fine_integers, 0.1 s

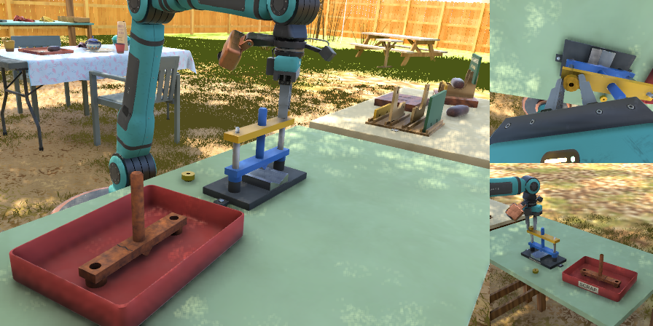R 758 32 157, 0 -1 -100, 61 -79 1, 28. Base. Camera 1402 -653 372, -70 63 -35, 65 76 6
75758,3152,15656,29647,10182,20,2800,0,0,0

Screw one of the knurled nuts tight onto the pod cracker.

75772,3219,15649,30685,6788,-7,0,-1,-2,0
